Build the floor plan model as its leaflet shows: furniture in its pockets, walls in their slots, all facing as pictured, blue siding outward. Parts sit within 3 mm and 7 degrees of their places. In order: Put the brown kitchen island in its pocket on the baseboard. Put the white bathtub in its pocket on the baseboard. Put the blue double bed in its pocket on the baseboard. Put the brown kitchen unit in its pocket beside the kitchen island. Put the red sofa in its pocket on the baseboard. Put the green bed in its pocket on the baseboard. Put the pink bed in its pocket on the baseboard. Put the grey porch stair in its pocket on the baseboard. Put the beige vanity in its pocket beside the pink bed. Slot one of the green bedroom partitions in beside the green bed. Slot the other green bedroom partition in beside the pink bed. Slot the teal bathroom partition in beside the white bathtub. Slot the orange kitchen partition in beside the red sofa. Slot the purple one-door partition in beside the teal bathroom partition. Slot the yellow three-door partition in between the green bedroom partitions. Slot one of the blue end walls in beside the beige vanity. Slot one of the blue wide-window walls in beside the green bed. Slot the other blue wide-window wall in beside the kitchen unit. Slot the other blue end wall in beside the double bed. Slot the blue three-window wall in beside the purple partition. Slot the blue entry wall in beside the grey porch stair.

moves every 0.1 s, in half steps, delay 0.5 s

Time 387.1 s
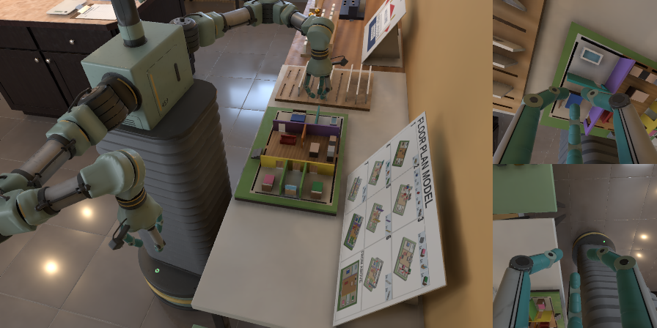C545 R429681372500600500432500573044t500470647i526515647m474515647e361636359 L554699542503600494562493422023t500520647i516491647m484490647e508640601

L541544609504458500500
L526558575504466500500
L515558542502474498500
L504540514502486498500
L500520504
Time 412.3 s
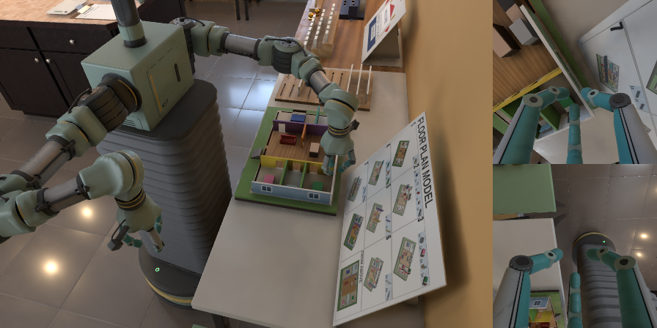C545 R427682373500600501433499574044t500470647i526515647m474515647e360636362 L552706448502600502596498473022t500520646i516491646m484490646e521641513

B486565458
B487560462
B488553467
B490542474
B493530481
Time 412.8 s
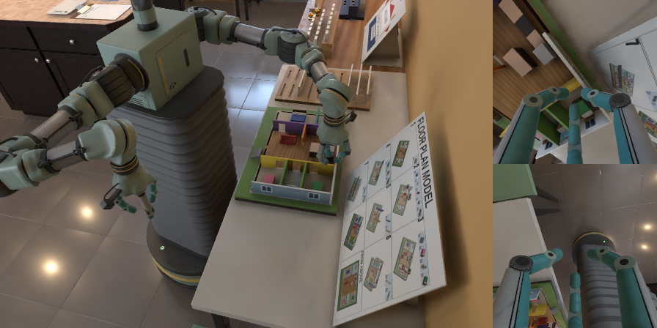C545 R419681397500600500440500580044t500470647i526515647m474515647e350636395 L551706459502600501593498463022t500520646i516491646m484490646e527641527

B496516490
hold
hold
hold
hold
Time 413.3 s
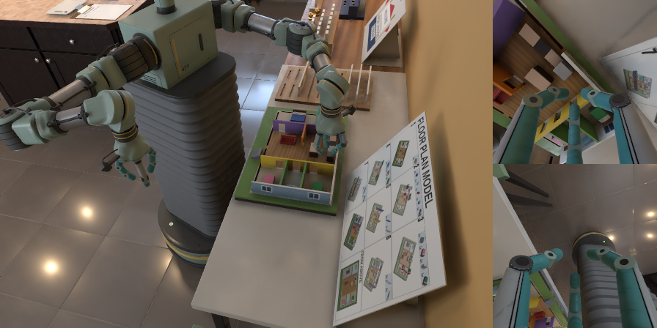C545 R412681428500600500452500588044t500470647i526515647m474515647e343636432 L551706471502600501587498451022t500520646i516491646m484490646e534641539

hold
hold
hold
hold
hold
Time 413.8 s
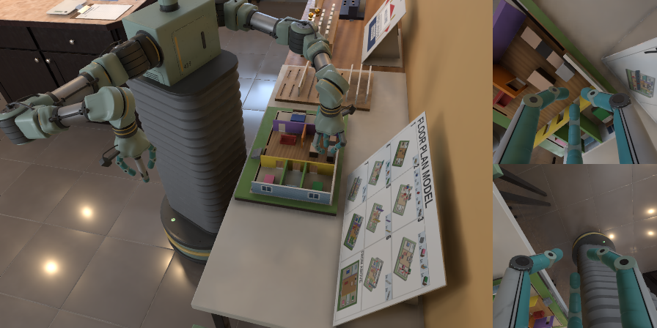C545 R411682430500600501454499589044t500470647i526515647m474515647e342636437 L551706471503600501586498449022t500520646i516491646m484490646e536641541

hold
hold
L500496508
L513498528
L526498553500498500500
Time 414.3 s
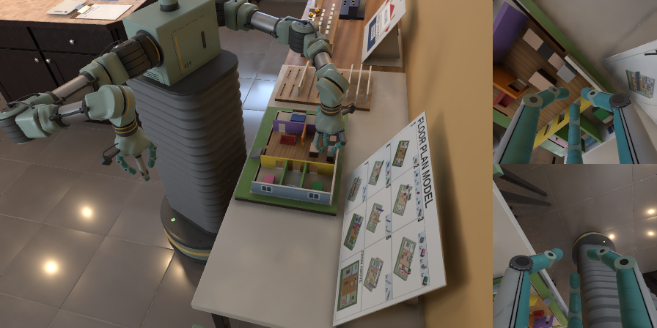C545 R411681431500600500454500589044t500470647i526515647m474515647e342636437 L551706472502600501586498449022t500520646i516491646m484490646e536641541

L545498587500496500500
L557498612498494501500
L569498630498492501500
L571500637498492501500
L573500637500492500500
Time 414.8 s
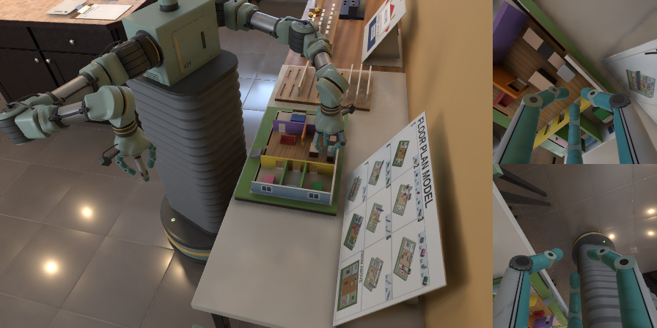C545 R411681431500600500454500589044t500470647i526515647m474515647e342636437 L551706473503600501586498449022t500520646i516491646m484490646e537641542

L571500637500492500500
L573498637500492500500
L574498639499492498500
L574498639499490498500
L574500639499490498500
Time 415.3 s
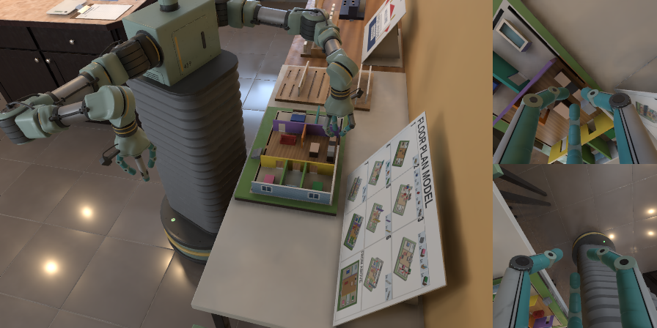C545 R411681431500600500454500589044t500470647i526515647m474515647e342636437 L564706495503600500588497453022t500520646i516491646m484490646e549641565

L574500639498490501500
L574500639498492501500
L572500639500492500500
L572500639499492498500
L571500637499490498500
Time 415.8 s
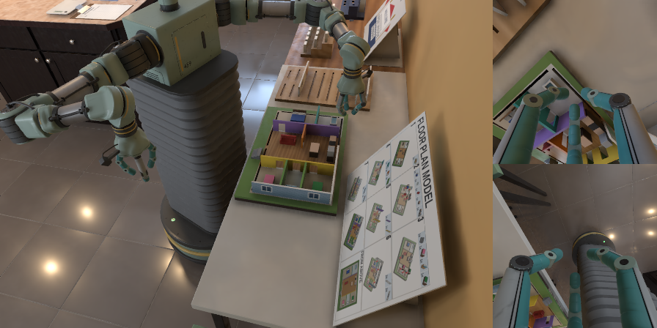C545 R411681431500600500454500589044t500470647i526515647m474515647e342636437 L579707524504600500591496458022t500520646i516491646m484490646e554640591

L573500637
L569502632500492500500
L564506623500494500500
L551512599500494500500
L539516574
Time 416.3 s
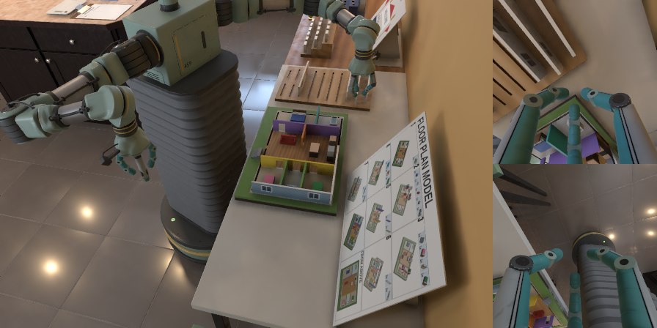C545 R411681431500600500454500589044t500470647i526515647m474515647e342636437 L595707554504600499593496464022t500520646i516491646m484490646e553640612

L521512542
L508506519
hold
hold
hold
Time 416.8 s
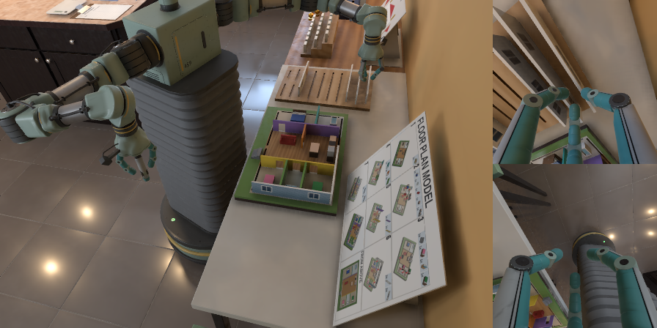C545 R411681431500600500454500589044t500470647i526515647m474515647e342636437 L610709581504600498595496470022t500520646i516491646m484490646e551640623

L498498501
L498498499
hold
L497498497
hold
hold
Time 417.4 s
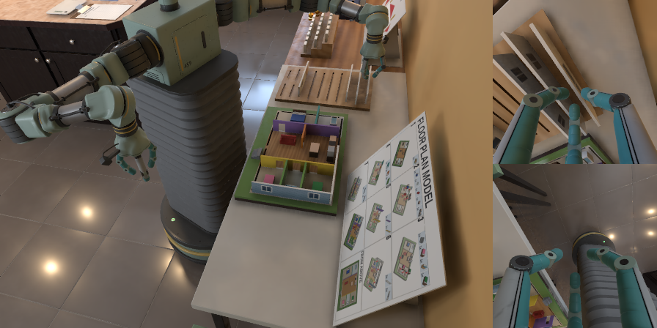C545 R411681431500600500454500589044t500470647i526515647m474515647e342636437 L613710586504600499595496470022t500520646i516491646m484490646e550641623

hold
L498508501
L498518501t500496500i497502500m502502500
L498528501t500495500i496502500m503502500
L498530501t500495500i496502500
L496528501t500495500i496503500m503502500
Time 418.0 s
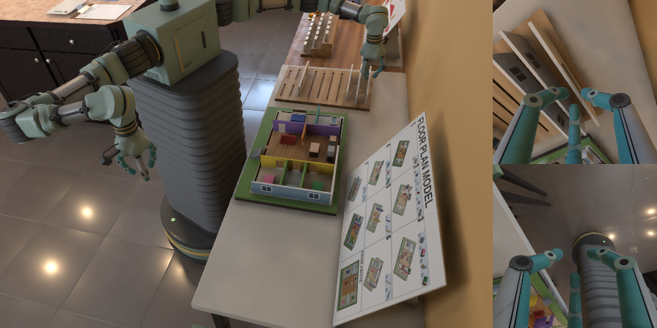C545 R411681431500600500454500589044t500470647i526515647m474515647e342636437 L613711586504600499595496470022t500520646i516491646m484490646e551641623

L496520501t500496500i496502500m503502500
L496512501m503502500
Lt500496498i494504497m505503498
Lt500487492i484510489m515509490
Lt500479487i476515481m523514482
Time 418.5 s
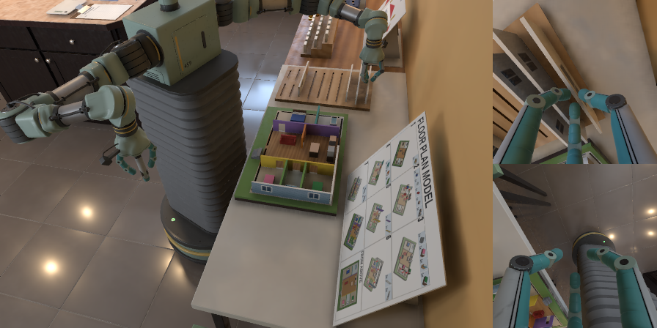C545 R411681431500600500454500589044t500470647i526515647m474515647e342636437 L613716585504600499595496470015t500515647i513492647m486492646e551643622

Lt500475483i475517477m524516478
Li477517479m522516480
Li475517477m524516479
hold
hold
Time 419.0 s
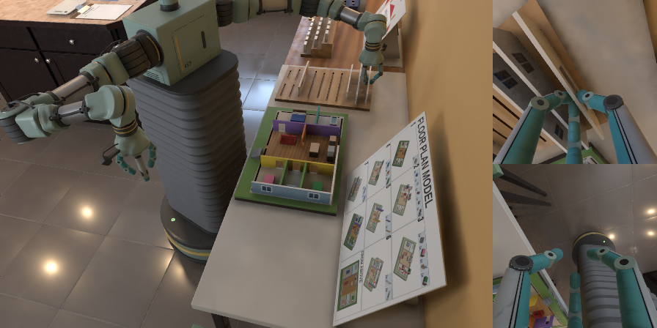C545 R411681431500600500454500589044t500470647i526515647m474515647e342636437 L613718585504600499595496470003t500511646i505494644m493494644e551645622

hold
hold
L498494501
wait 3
L499484502
L497466503
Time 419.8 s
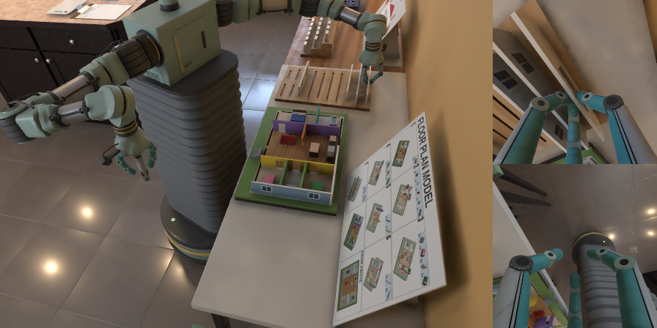C545 R411681431500600500454500589044t500470647i526515647m474515647e342636437 L613718585504600499595496470001t500510645i504494643m494494643e551645622

L497442503
L495430497500504500500
L496432478500526500500
L497446455500554500500
L497464434500574500500
L496476424502580499500
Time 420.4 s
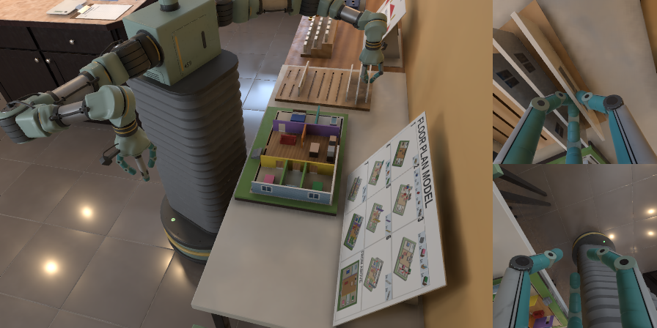C545 R411681431500600500454500589044t500470647i526515647m474515647e342636437 L613716585504600499595496470001t500510645i504494643m494494643e551644622

L494482420501580498500
L493486421501582498500
L489486422499582498500
L484488421500582500500
L479488423500580500500
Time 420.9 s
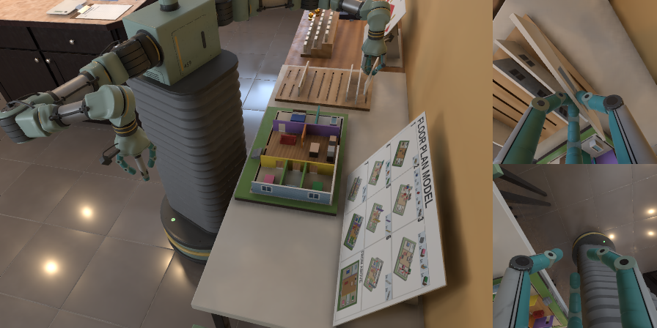C545 R411681431500600500454500589044t500470647i526515647m474515647e342636437 L612704580504600498585496448001t500510645i504494643m494494643e552638620

L475490424500580500500
L469488426499580498500
L465488427501582498500
L460488431501582498500
L456488432502582499500
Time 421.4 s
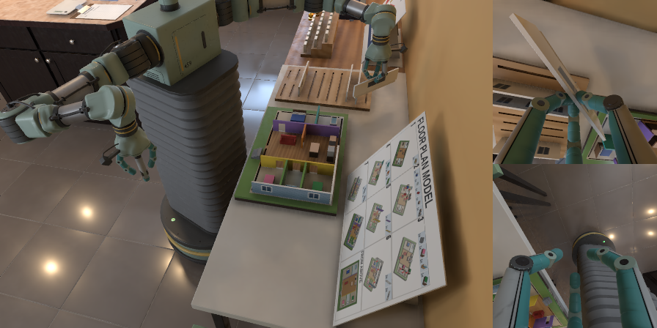C545 R411681431500600500454500589044t500470647i526515647m474515647e342636437 L611701562503600496540495408001t500510645i504494643m494494643e554636608

L453488435500580500500
L449488436500580500500
L446490439502580499500
L445490442502582499500
L441490445502582499500
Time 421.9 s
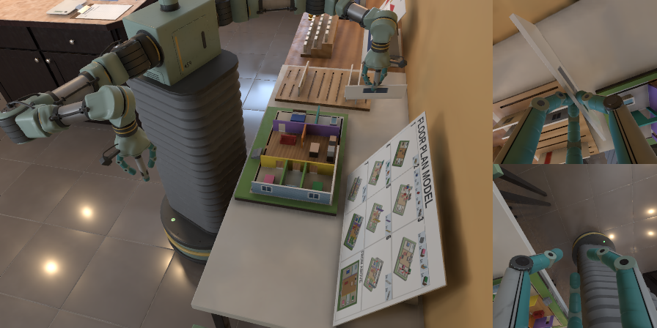C545 R411681431500600500454500589044t500470647i526515647m474515647e342636437 L605700546501600496481497402001t500510645i504494643m494494643e555634598

L439490445500582500500
L436490448502580499500
L436492448502580499500
L437492450502580499500
L437494452502580501500
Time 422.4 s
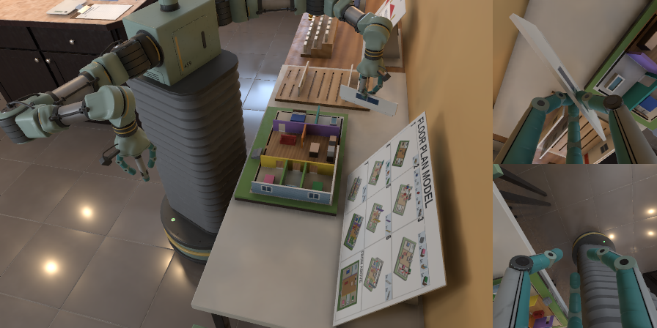C545 R411681431500600500454500589044t500470647i526515647m474515647e342636437 L594698532499600497428498431001t500510645i504494643m494494643e554631591

L440498455502574501500
L447504462502566501500
L466506477500544500500
L483504491
hold
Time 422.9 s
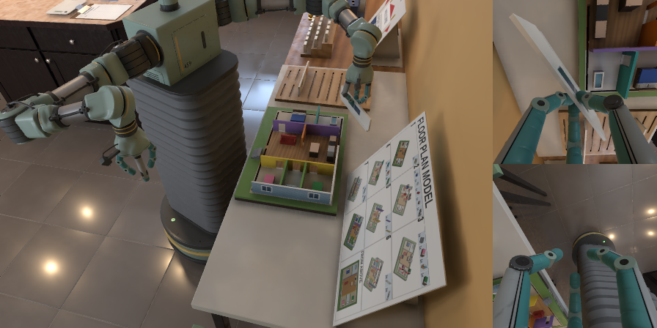C545 R411681431500600500454500589044t500470647i526515647m474515647e342636437 L581697520499600499401499484001t500510645i504494643m494494643e554628584

hold
L501498504500500500500
hold
hold
L499500504502502499500
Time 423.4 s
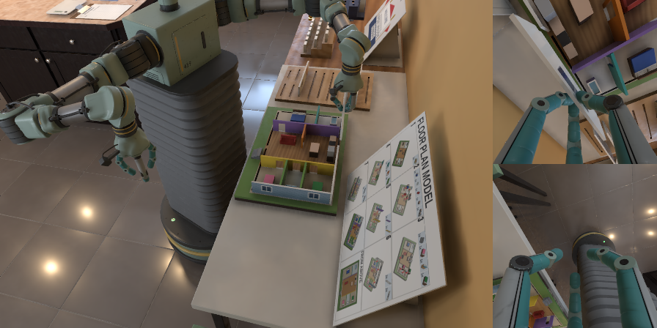C545 R411682431500600500454500589044t500470647i526515647m474515647e342636437 L571697512499600501404499527001t500510645i504494643m494494643e553627579

L499506504
L499526504502504499500
L499548504
L497564505
L497566503499500498500
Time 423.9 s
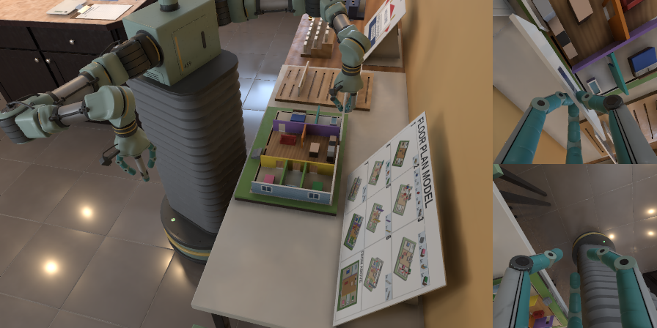C545 R411681431500600500454500589044t500470647i526515647m474515647e342636437 L572698512499600501404499527001t500510645i504494643m494494643e553627578

L497556503
L496540501501500498500
L498520499
L496508495
L498504499498500501500
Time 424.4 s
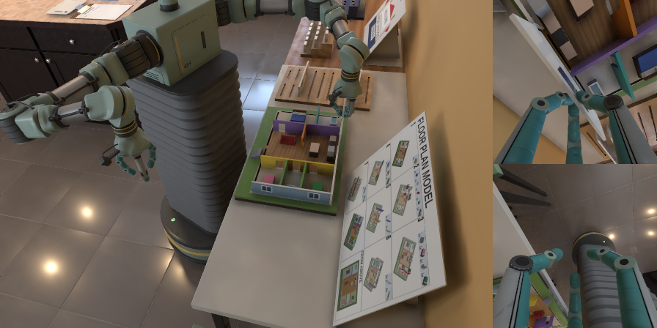C545 R411681431500600500454500589044t500470647i526515647m474515647e342636437 L572705512499600503404498529001t500510645i504494643m494494643e553631577

L499506502496500501500
L499510504494500502500
L500512506494500502500t500482489i481514484m519513485
Lt500494497i493505496m507505496
Lt500501500i501500500m499500500
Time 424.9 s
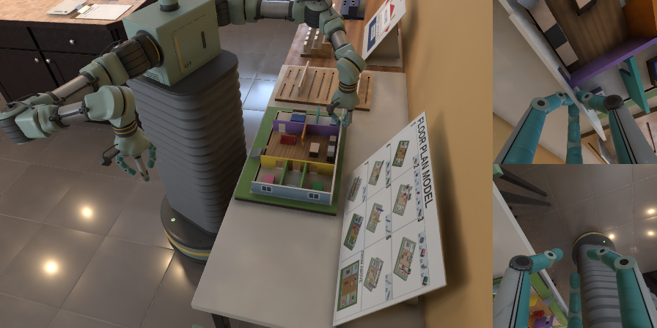C545 R411681431500600500454500589044t500470647i526515647m474515647e342636437 L571713512500600504404499529001t500510645i504494643m494494643e552636576

Lt500502500i502499500m498499500
Lt500502500i503498500m498498500
Lt500503500i503498500m497498500
Lt500508500i511496501m493497501
Li512496502m492497502
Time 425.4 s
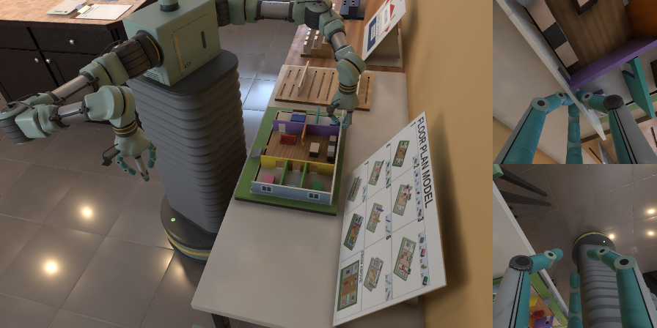C545 R411681431500600500454500589044t500470647i526515647m474515647e342636437 L571716512499600501404499529002t500511645i504494644m494494643e553638577

Lt500506501i510497502m492497502
hold
Li502500501m497499501
hold
Lm499500501
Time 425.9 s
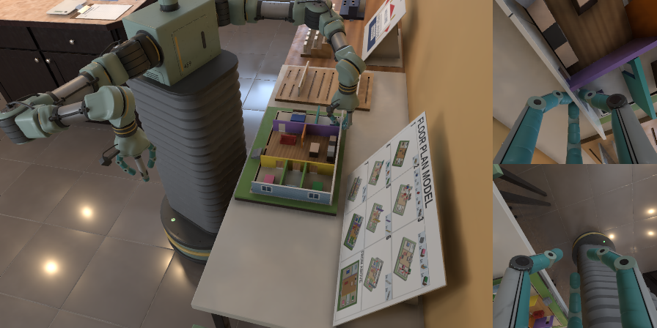C545 R411681431500600500454500589044t500470647i526515647m474515647e342636437 L571716512499600500404499529013t500516646i509491644m489492644e553638578

hold
hold
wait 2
L499498504
hold
hold
